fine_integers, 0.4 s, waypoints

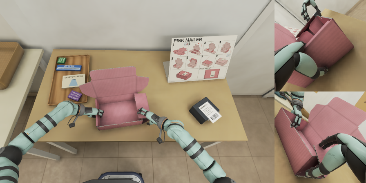R 469 -154 86, 24 40 -89, 65 62 45, 70, tips 12 -1 104, 18 80 105, 3 83 105. L 502 111 19, 4 -23 -97, -20 95 -23, 13, tips 12 -28 103, 18 -52 104, 3 -53 104. Base. Camera 178 -86 897, 49 -4 -87, -1 -100 4
46931,-15409,8582,11330,27593,7221,6958,1242,-89,10436,1778,7979,10526,274,8279,10540,50197,11106,1931,-3146,30908,-3585,1254,1180,-2759,10271,1759,-5230,10422,288,-5315,10440,0,0,0

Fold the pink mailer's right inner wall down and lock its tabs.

47430,-17802,8750,9940,28297,7594,7662,1240,-516,10438,1785,8658,10521,268,8350,10536,50120,11111,1481,-3006,30852,-3430,1137,1255,-2838,10258,1756,-5165,10430,291,-5255,10445,-7,-64,-3
